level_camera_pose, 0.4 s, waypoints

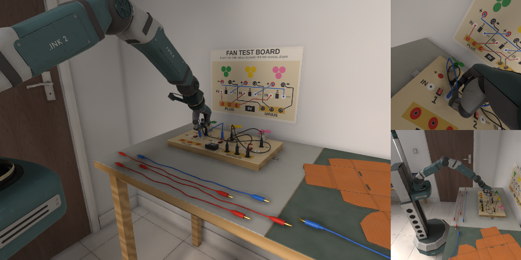R 12 305 931, -11 99 9, 66 0 75, 0, tips 17 38 106, 19 53 108, 6 43 68. Base. Camera 364, -1 31 95, 100 3 0
R503576483489599509566500575000t500500500i500500500m500500500 B500500500

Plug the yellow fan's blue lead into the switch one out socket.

R503578483489599510567500575001t504523483i505479483m500500497 B500500501
